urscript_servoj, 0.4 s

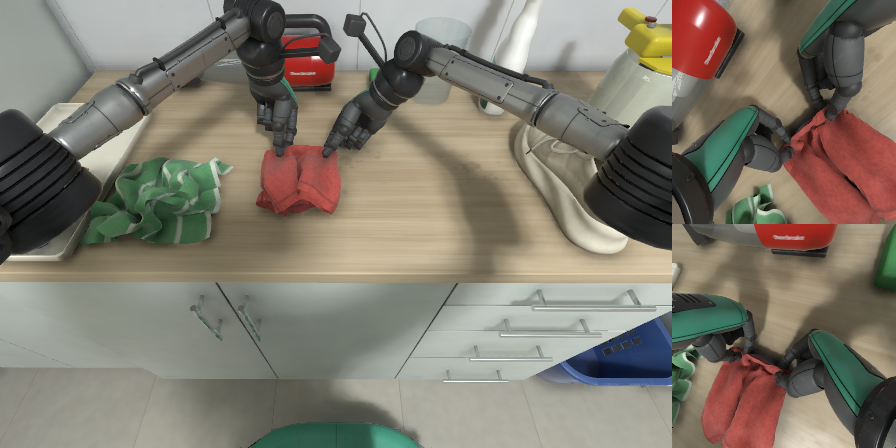R joints 83 18 -82 52 104 -63 43, 603 17 897, -51 59 -62, 83 12 -55, 0, tips 15 38 123, 16 54 124, 7 45 63, -10 43 56, -22 42 51. L joints 80 16 -66 56 60 -90 23, 605 104 899, -46 14 -88, -87 15 48, 0, tips 17 -40 123, 23 -54 124, 7 -45 63, -10 -43 56, -22 -41 51. Torso joints 248. Base. Head 0 46. Camera 131 0 1293, 60 0 -80, 0 -100 0
servoj([1.4495, 0.3074, -1.4225, 0.9075, 1.8134, -1.1022, 0.7424]) # right
rq_move(255) # right
set_thumb([0.015, 0.038, 0.123]) # right
set_index([0.016, 0.054, 0.124]) # right
set_middle([0.007, 0.045, 0.063]) # right
set_ring([-0.010, 0.043, 0.056]) # right
set_little([-0.022, 0.042, 0.051]) # right
servoj([1.3993, 0.2776, -1.1460, 0.9803, 1.0396, -1.5680, 0.4077]) # left
rq_move(255) # left
set_thumb([0.017, -0.040, 0.123]) # left
set_index([0.023, -0.054, 0.124]) # left
set_middle([0.007, -0.045, 0.063]) # left
set_ring([-0.010, -0.043, 0.056]) # left
set_little([-0.022, -0.041, 0.051]) # left
set_torso([0.248])
set_base([0.000, 0.000, 0.0000])
set_head([0.0011, 0.8013])

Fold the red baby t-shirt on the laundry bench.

servoj([1.4536, 0.3186, -1.4215, 0.9263, 1.8080, -1.0985, 0.7499]) # right
set_thumb([0.017, 0.056, 0.116]) # right
set_index([0.019, 0.038, 0.117]) # right
set_middle([0.007, 0.044, 0.063]) # right
set_little([-0.021, 0.041, 0.051]) # right
servoj([1.3930, 0.3040, -1.1444, 1.0347, 1.0290, -1.5632, 0.4309]) # left
set_thumb([0.018, -0.056, 0.116]) # left
set_index([0.020, -0.037, 0.117]) # left
set_middle([0.007, -0.044, 0.063]) # left
set_little([-0.021, -0.041, 0.051]) # left
set_base([0.000, 0.000, 0.0002])
